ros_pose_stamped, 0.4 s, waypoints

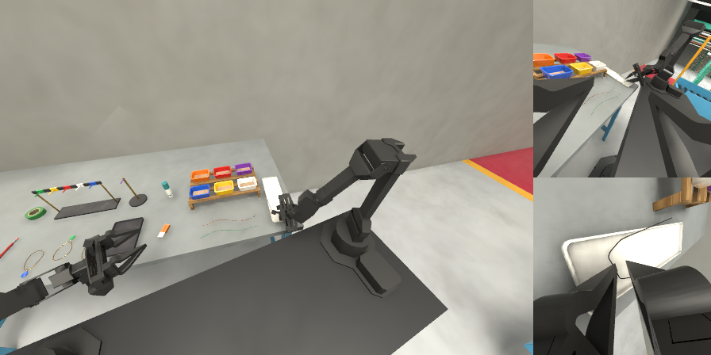R 293 -285 35, 68 -4 -73, 73 -7 68, 12. L 237 194 228, 30 -95 -10, -95 -30 9, 66. Camera -131 -33 692, 67 -29 -68, -40 -92 0
right_pose: {position: {x: 0.2927, y: -0.2847, z: 0.0346}, orientation: {x: 0.686, y: 0.628, z: 0.257, w: 0.262}}
right_gripper: {position: 0.0120}
left_pose: {position: {x: 0.2365, y: 0.1944, z: 0.2278}, orientation: {x: 0.616, y: -0.413, z: 0.522, w: 0.421}}
left_gripper: {position: 0.0660}

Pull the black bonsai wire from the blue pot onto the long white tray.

right_pose: {position: {x: 0.2490, y: -0.2815, z: 0.1293}, orientation: {x: 0.688, y: 0.615, z: 0.274, w: 0.270}}
right_gripper: {position: 0.0117}
left_pose: {position: {x: 0.2366, y: 0.1941, z: 0.2280}, orientation: {x: 0.616, y: -0.414, z: 0.522, w: 0.420}}
